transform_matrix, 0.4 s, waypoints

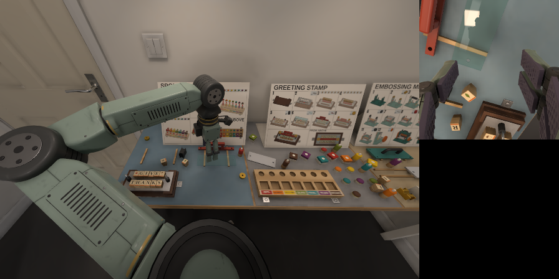R 592 4 115, 0 0 -100, -94 -34 0, 70. Base. Head 0 46. Camera 237 0 539, 70 0 -72, 0 -100 0
matrix: 0.336 -0.942 -0.004 0.592 -0.942 -0.336 0.003 0.004 -0.004 0.003 -1.000 0.115; gripper: 0.070
base: 0.000 0.000 0.000
head: -0.001 0.799

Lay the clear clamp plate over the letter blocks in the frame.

matrix: -0.016 -1.000 0.000 0.616 -1.000 0.016 0.000 -0.086 0.000 0.000 -1.000 0.116
